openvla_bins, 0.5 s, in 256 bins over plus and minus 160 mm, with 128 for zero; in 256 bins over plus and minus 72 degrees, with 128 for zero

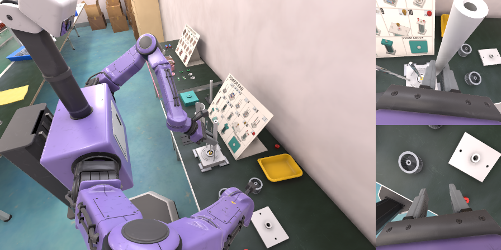R 174 331 664, 21 54 82, 84 33 -43, 48. L 116 70 816, 77 43 46, 5 69 -72, 16. Base. Camera 812, -7 -72 -69

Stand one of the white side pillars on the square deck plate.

128 128 128 128 128 128 131 132 170 168 128 128 128 0 128 128 128
